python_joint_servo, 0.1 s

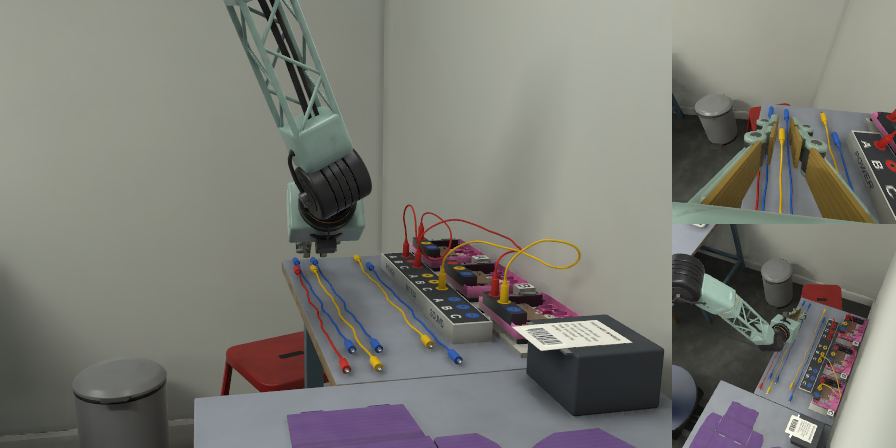R joints -24 51 104 102 51 28, 755 605 61, 6 86 -50, 100 -7 0, 20. Torso joints 36. Base. Camera 550 -659 385, 19 96 -21, 98 -19 0
arm.servo_j([-0.418, 0.890, 1.821, 1.779, 0.897, 0.489])
arm.gripper.move(0.020)
torso.move(0.036)
base.move(0.000, 0.000, 0.000)

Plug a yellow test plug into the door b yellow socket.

arm.servo_j([-0.418, 0.918, 1.769, 1.702, 0.916, 0.531])
